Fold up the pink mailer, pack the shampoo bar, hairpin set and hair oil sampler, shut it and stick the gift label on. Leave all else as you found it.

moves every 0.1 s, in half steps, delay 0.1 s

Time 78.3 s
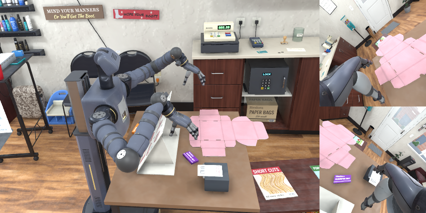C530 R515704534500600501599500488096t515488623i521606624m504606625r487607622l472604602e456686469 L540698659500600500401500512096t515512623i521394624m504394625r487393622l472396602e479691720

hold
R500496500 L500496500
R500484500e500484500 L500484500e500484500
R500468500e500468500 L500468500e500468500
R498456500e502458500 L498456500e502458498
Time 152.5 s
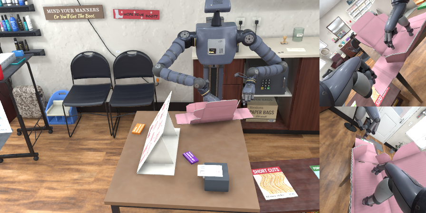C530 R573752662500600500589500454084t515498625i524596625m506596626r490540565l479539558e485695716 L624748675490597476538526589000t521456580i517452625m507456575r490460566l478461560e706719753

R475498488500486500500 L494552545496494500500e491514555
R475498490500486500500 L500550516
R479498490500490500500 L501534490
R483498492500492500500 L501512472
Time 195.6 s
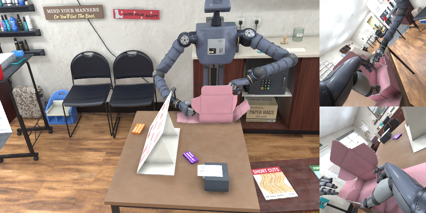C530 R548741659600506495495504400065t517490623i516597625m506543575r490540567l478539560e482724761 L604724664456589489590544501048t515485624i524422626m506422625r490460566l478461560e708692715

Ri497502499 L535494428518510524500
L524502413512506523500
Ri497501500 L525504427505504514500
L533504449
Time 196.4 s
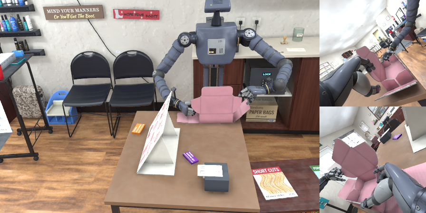C530 R548741659600506495495504400065t517490623i516597626m506543575r490540567l478539560e482724761 L616723640443582500582557501048t515485624i524422626m506421625r490460566l478461560e697698707

Ri496502499 L499502470e484494483
L498502482500498500500
L505504508501498506500
Ri496502499 L515506533499500512500
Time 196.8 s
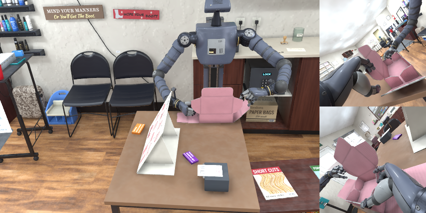C530 R548741659600506495495504400065t517490623i516598626m506543575r490540567l478539560e482725761 L616723638441581499581559501048t515485624i524422626m507422625r490460566l478461560e696698706

L542514538499506514500
Ri495503498 L565522532501512514500
L580538532503512512500
Rt486504499 L578548537503510508500
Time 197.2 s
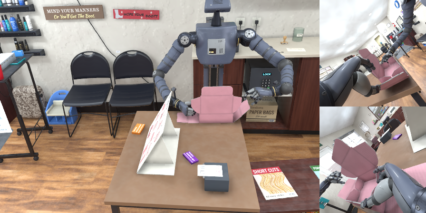C530 R548741659600506495495504400065t517490623i516598626m506543575r490540567l478539560e482725761 L629728646433574503574567496048t515485624i524422626m506422625r490460566l478461560e702701714

L549534525500506504500
hold
hold
Ri496502499 L497502494
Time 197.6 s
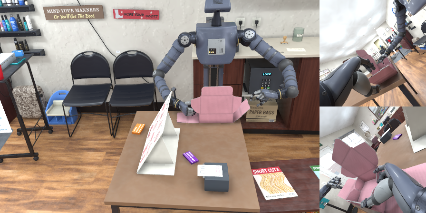C530 R548741659600506495495504400065t517491623i515599625m506543575r490540567l478539560e482724761 L635732650432573505573568494048t515485624i524422626m506422625r490460566l478461560e703702717

Le504492498
Ri496502499
Ri496501499
hold
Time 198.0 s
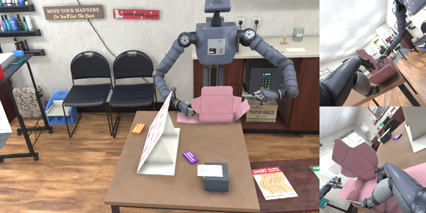C530 R548741659600506495495504400064t517491623i515598625m506543575r490540567l478539560e482725761 L635732650432573505573568494048t515485624i524422626m506422625r490460566l478461560e704701717

Rt487503499i496501499
hold
Ri497501499
hold
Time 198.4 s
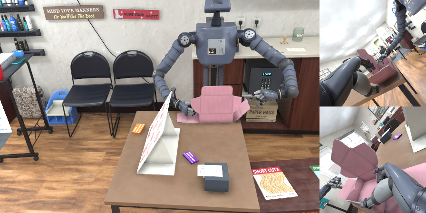C530 R548742659600506495495504400063t517491623i515596626m506543575r490540567l478539560e482725761 L635732650432573505573568494048t515485624i524422626m506422625r490460566l478461560e704701716

hold
Ri496501500
Rt487503499
Ri497500500
hold
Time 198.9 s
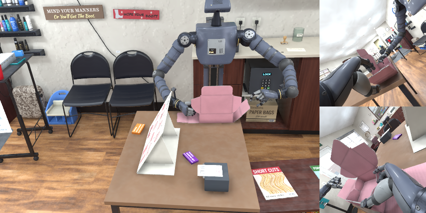C530 R548742659600506495495504400063t518492623i515596626m506543575r490540567l478539560e482725761 L635732650432573505573568494048t515485624i524422626m506422625r490460566l478461560e704701716

Rt488503499i497501499
Rt488503500
Ri497502499
hold
Rt488502499
Rt487502499
hold
L476488502500498498500
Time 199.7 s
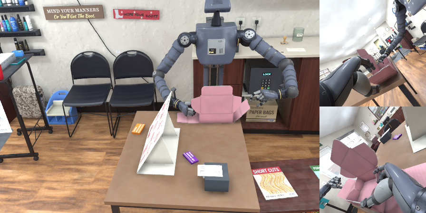C530 R548742659600506495495504400063t518491623i516595626m506543575r490540567l478539560e482725761 L635732650432573505573568494048t515485624i524422626m506422625r490460566l478461560e704702716

Rt487503499 L443468512499494494500
L420462502501490490500
Rt486503499 L414468480501486488500
L433480456501490488500
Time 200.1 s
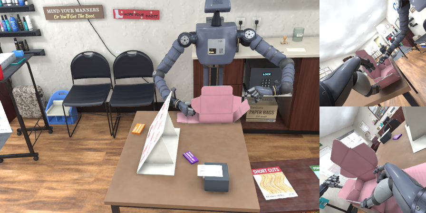C530 R548742659600506495495504400063t518492623i516596626m506543575r490540567l478539560e482725761 L622725651436577502577564498048t515485624i524422626m506422625r490460566l478461560e704700715

Rt486503499 L466492437499496490500e463486449
L489498431499498492500
L494500438
L495502450500500496500
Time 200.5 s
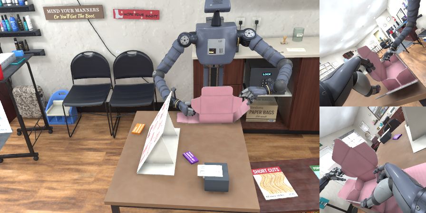C530 R548741659600506495495504400063t518492623i516596626m506543575r490540567l478539560e482725761 L616723638442581499581558501048t515485624i524422626m507422625r490460566l478461560e695698705

L496502460
Ri496499500 L497502472
Rt487503500 L499502488m499499500
Ri496498500 L504502518500498504500
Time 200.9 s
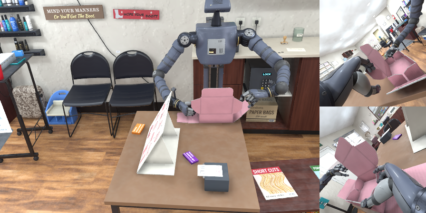C530 R548741659600506495495504400064t517492623i516597626m506543575r490540567l478539560e482725761 L615723631443582500582557500048t515485624i524422626m507422625r490460566l478461560e690697701

Rt488503499 L513504555501498510500
Rt487503499 L537512567501504512500e556514559
Ri496501499 L564520556501510514500e545508550
Ri496501499 L581534544501512514500e532510543
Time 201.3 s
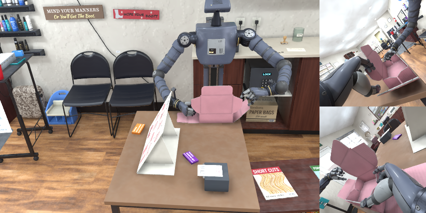C530 R548742659600506495495504400062t518492623i515595626m506543575r490540567l478539560e482725761 L621724643437578500578563499048t515485624i524422626m506421625r490460566l478461560e701700711

Ri496501499 L584550540501512512500m501500500e524512538
Ri496502499 L568568536
L541584530502504502500
Rt486503499 L520568518
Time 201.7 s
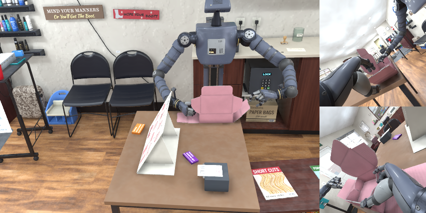C530 R548742659600506495495504400063t518491623i515595626m506543575r490540567l478539560e482725761 L636736652432573504573568495048t515485624i524422626m507421625r490460566l478461560e704704719

L505532506
hold
L498502498500500500500
hold
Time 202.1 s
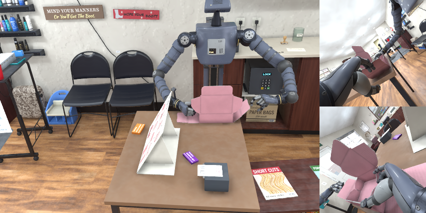C530 R548742659600506495495504400063t518492623i515595626m506543575r490540567l478539560e482725761 L638743654432573505573568494048t515485624i524422626m507421625r490460566l478461560e703705720

hold
Rt486503499
hold
Rt485503499 L502500498
Ri497501500
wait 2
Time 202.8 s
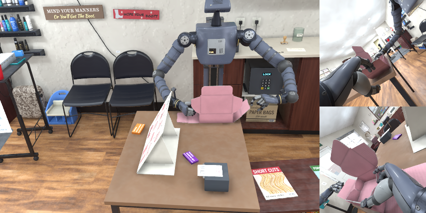C530 R548742659600506495495504400063t518491623i515596626m506543575r490540567l478539560e482725761 L638742654432573505573568494048t515485624i524422626m507421625r490460566l478461560e704705720

Ri497501499
Ri497502499
Ri497503499
Rt484503499i497504499
Ri497504498
hold
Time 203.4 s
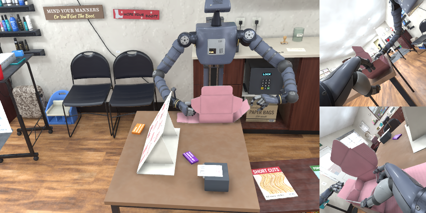C530 R548742659600506495495504400064t517491623i515597626m506543575r490540567l478539560e482725761 L638742654432573505573568494048t515485624i524422626m507421625r490460566l478461560e704705720

Ri497505498
hold
hold
Rt484503498
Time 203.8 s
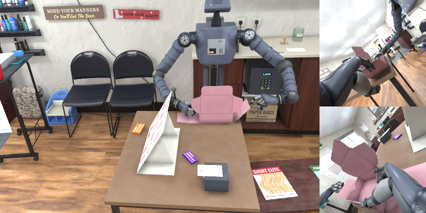C530 R548741659600506495495504400064t517491623i516598626m506543575r490540567l478539560e482724761 L638742654432573505573568494048t515485624i524422626m507421625r490460566l478461560e704705720

hold
hold
hold
Ri497503499
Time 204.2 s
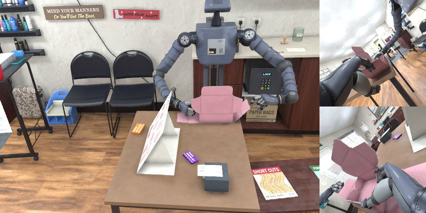C530 R548741659600506495495504400065t517491623i516599626m506543575r490540567l478539560e482724761 L638742654432573505573568494048t515485624i524422626m507421625r490460566l478461560e704705720

Rt485503499
hold
Rt486503499
Rt487503499i496503498
Rt487503499 L492500497
Ri496504498 L478496498
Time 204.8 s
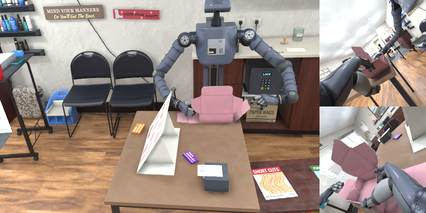C530 R548742659600506495495504400065t518491623i516598626m506543575r490540567l478539560e482725761 L638742654432573505573568495048t515485624i524422626m507421625r490460566l478461560e703705720

Rt488503499 L464490500
Ri496503498 L452478501
Rt488502499i496502499 L444474501e499494494
Rt489502499 L434484502m499501500
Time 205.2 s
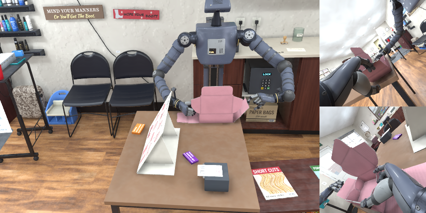C530 R548742659600506495495504400064t518491623i516598625m506543575r490540567l478539560e482725761 L630738654432573505573569494049t515485624i524422626m507421625r490460566l478461560e703705719

Ri496501499 L424494501
Ri496500499 L412492503500500502500
Rt490502500 L408494503500500500500
Ri495501500 L412506505499500492500e474506476
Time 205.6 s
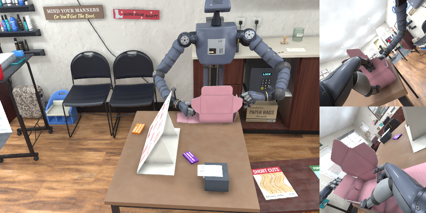C530 R548742659600506495495504400063t519491623i516596625m506543575r490540567l478539560e482725761 L612736656431573506572569494048t515485624i524422626m506422625r490460566l478461560e698709716

L424516503498500482500e479492472
Ri495500500 L440526502499500472500
L454528501499500466500i501497500
Ri496500499 L470526499496498462500i500498500m501499501
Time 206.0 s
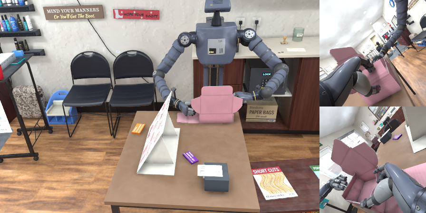C530 R548742659600506495495504400064t519491623i515596626m506543575r490540567l478539560e483725761 L598740657444583505582556494047t515485624i523423625m506423624r490460566l478461560e693705709

L484520500497498468500m501498501
Ri496501499 L494514499498500484500
Rt489502499 Lt500498500
Lm500499501
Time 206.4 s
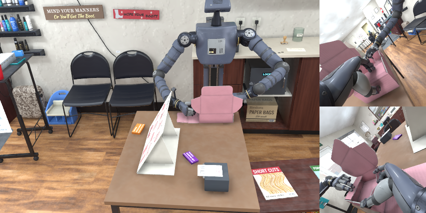C530 R548742659600506495495504400064t519491623i516596626m506543575r490540567l478539560e483725761 L596743657459591503591541493050t515486624i523421625m507421625r490460566l478461560e692702705

Rt489503499 Lt500497500
Rt489503500
hold
Lt500496500
Lm499501500
Rt489502499
Lt501496500
hold
Lt501495500m500502500
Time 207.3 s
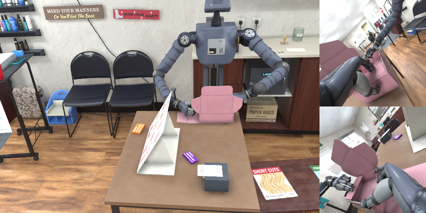C530 R548742659600506495495504400064t518491623i516597626m506543575r490540567l478539560e483725761 L596743657459591503591541493050t515486624i523421625m506420626r490460566l478461560e693702705

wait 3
Lt501495500m500503500
hold
Lm500503499
Lt501494499
Lm500504499
Ri495501499 Lt501497500i500503500m500502500
L498508498502500496500t500499500i500510500m500501500
L498514498501500492500t500492499i500503499m500504499r500500499l500500499
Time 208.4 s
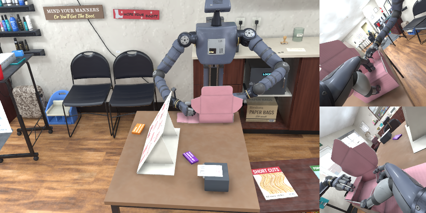C530 R548742659600506495495504400064t518491623i515597626m506543575r490540567l478539560e483725761 L596743657460592503592540493049t515486624i524424626m506421625r490460566l478461560e692701705

L502518500r500499498l501500498
L506520499t501490499i500501499m500503499
L506524497t501492500i500502500r500500498l500500498
L504524498
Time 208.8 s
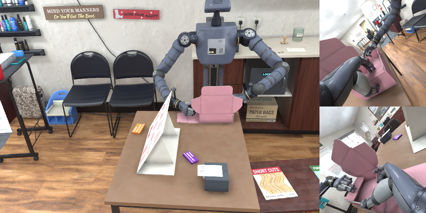C530 R548742659600506495495503400064t518491623i515597626m506543575r490540567l478539560e483725761 L597746657463593503593537493043t515481624i524424625m506423625r490459564l479461558e692702705

Rt490502500 L504522498t501496500i500503500m500503500l500500499
L504522498
L504520498t500496500i500504500m500504500
Ri496500499 L502520498500500498500t500496500
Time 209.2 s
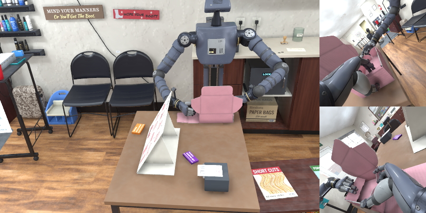C530 R548742659600506495495503400064t518491623i515597626m506543575r490540567l478539560e483725761 L597748657462593502592538493039t515479624i524426625m506426625r490460563l479461557e692703706

L498522498501500486500t500495500i499504500e497486486
L496524500501500472500
Rt489502499i496499500 L496524500502500478500t500494499i500503500m500502500
Li500504500m500503500
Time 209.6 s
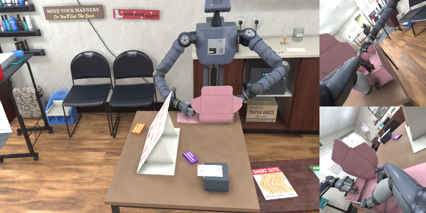C530 R548742659600506495495503400064t518491623i515597625m506543575r490540567l478539560e483725761 L597749657475597500596525493034t516477624i523428625m506428624r490460559l479461557e691698702

Ri496498500
Lt500494499
R498518498500500502500
Ri497498500 Lt500492499i500503500m500502500
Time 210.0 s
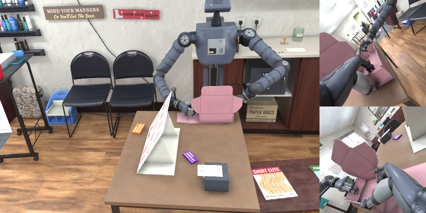C530 R548742659600506495495503400064t519491623i515596626m506543575r490540567l478539560e483725761 L597749657475597500597525493032t516477624i523430625m507430625r490460559l479461557e691698702

L500516500t500490498i500504499m500503499r500499503
L502510500504502502500t500489498m500504499l500500499
Rt489502500 L504506500t500488498i499505499m500505499r499499502
L504502500504500498500t500487497i499505499
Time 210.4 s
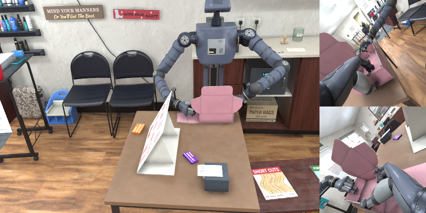C530 R548742659600506495495503400063t519491623i516595626m506543575r490540567l478539560e483725761 L598749657474597500596526492029t516475624i523431625m507432624r490459560l478461556e692698702

L506502499504500496500t500486497i499506499m499505499
L506500497504500496500t501485496i500506499m499505499l501499499
Ri496499500 L506500497502500496500t502485496i500507498m500506498r500501500
L504500498502500496500t502484496i500507499m500506499r500501499
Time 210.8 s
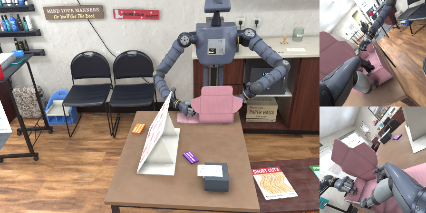C530 R548742659600506495494503400063t519491623i516595626m506543575r490540567l478539560e483725761 L599749657478598501597522493020t515470623i523435624m506435624r490458561l479460555e692697702

L502500498t502485496i499507498m500506498r500500499l500500499
Rt488503499i496499499 Lt501485495i499507498m500507498
Ri496500499 L500502498500500498500t502483495i499508498m500507498r500500499
Ri496501499 L500502498500500496500t502482494m500507498
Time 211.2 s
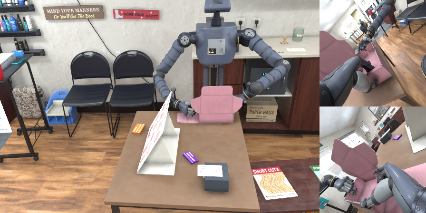C530 R548742659600506495495503400063t519491623i516595626m506543575r490540567l478539560e483725761 L600749657480598501598520493013t515467623i523439624m506439624r490458560l478460555e692697701

Rt488503500 L500502498t502481493i499508498r500500499
Lt502479492i499508497m499507497l501499499
Ri496500500 Lt502478492i499508498m499508497r500500499
L500502498t503477491i499509497
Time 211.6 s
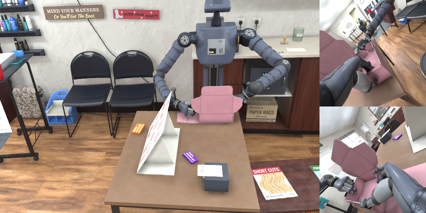C530 R548742659600506495495503400063t519491623i516596626m506543575r490540567l478539560e483725761 L600749657481598501598519492010t515466623i523441624m506441623r490457560l479459554e692696701

R498516500t488502499 Lt503476490i499510497m500509496r500500499l500500499
Rt487502499 Lt503474489i498511496m500510495
Lt503473489i498512496m499511495r500500499
Rt487503500i495501499 Lt503472488m499511495r500500499
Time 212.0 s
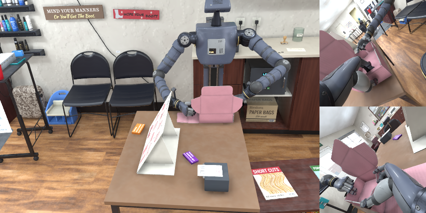C530 R548742659600506495495503400063t519491623i516596626m506543575r490540567l478539560e483725761 L600749657481598501598519492008t515465623i523442624m506442624r490457559l478459553e692696701

Lt504472487i498512495m499511495
Ri496502499 Lt504471486i498512495r500501499l500500499
Lt504470485m500510495r500501498
Rt487503499i496503499
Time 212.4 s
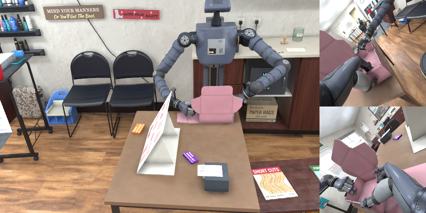C530 R548742659600506495495503400064t518491624i515597626m506543575r490540567l478539560e483725761 L600749657481598501598519492004t515464623i522445623m506444623r490457558l478459552e692696701

Ri496503498 Lt504468484r500500498l500499499
Ri496503498
Ri496504498 L498508498t505467483i499512495m498510495
L498516498
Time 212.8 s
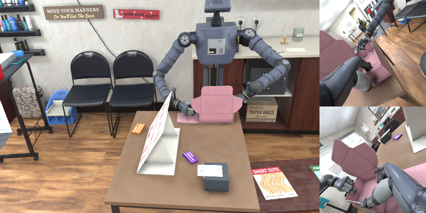C530 R548741659600506495495503400064t518492623i515597626m506543575r490540567l478539560e483725761 L600749657481598501598519492004t515464623i523445623m507445623r490456557l478458551e692696701

Rt487502499 L498522498
Ri496502499 L498528498
L498534498m500511494r500501499
Ri497501499 L498540498
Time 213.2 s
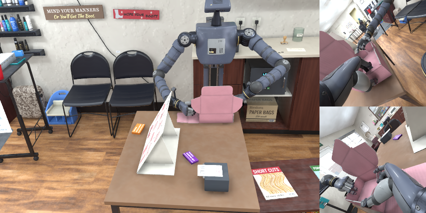C530 R548741659600506495495503400063t517493623i515599625m506543575r490540567l478539560e483725761 L600749657481598499598519492004t516464623i524445623m505445623r489456557l478458551e692697701

L498542498
Rt487501499
Ri497500500
Ri498500500
Ri498499500
hold
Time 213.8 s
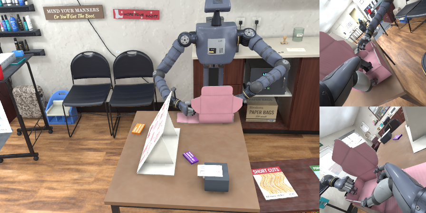C530 R548741659600506495495503400063t518493624i515598626m506543575r490540567l478539560e483725761 L600749656481598499598519492004t516464623i524445623m506445623r489456556l478458551e692697701

Ri498499500
Lt502474489i498509496m500508496
Ri498499500 Lt501491497i499503499m500503499r500501500
Lt500501500i500499500m500499500r500500501
R498518496 L496542500
Ri498499500 L498540500r500500501
hold
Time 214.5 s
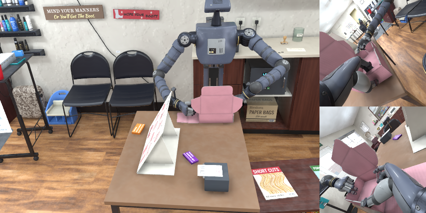C530 R548741659600506495495504400063t518493624i515598626m506543575r490540567l478539560e483725761 L599750656480598498598520492010t516469624i524445623m506444623r490456555l478458551e692697701

Lt500496499i500501500m500501500
Ri498499500 Lt500495499
Lt500494499
Lt500493498
Lt500492498
Lr500499503
Rt486501499 Lt500491498
Ri498498500 Lt499494499i500494502m501495503r500501508l501502504
Lt499493499i499497502m500498502r500503510l501503508
Lt500489497i499501500m500501500r500503507l501502505
